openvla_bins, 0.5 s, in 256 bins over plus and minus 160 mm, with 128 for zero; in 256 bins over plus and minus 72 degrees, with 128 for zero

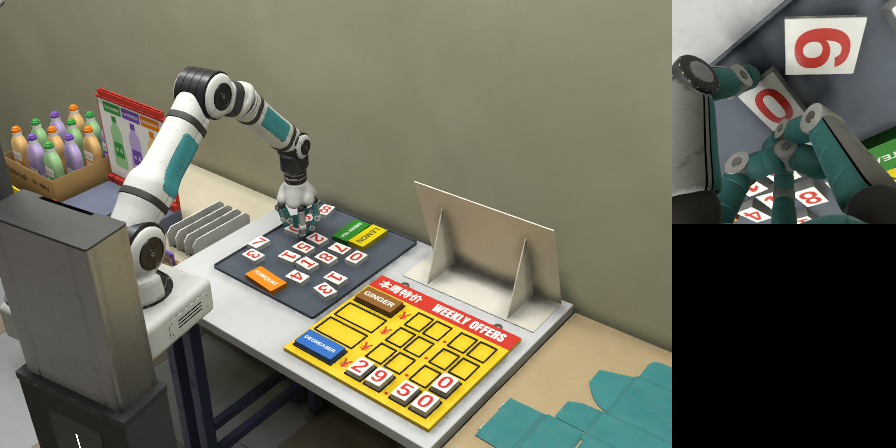R -99 14 2195, 4 85 52, 77 31 -56, 41, tips 0 -45 147, -14 4 118, 11 17 147, -12 17 147, 20 7 91. Base. Camera 1173, -4 -85 -52

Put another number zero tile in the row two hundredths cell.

152 121 82 128 119 123 43 128 128 128 128 128 128 128 128 128 128 128 128 128 128 128 128 128 128
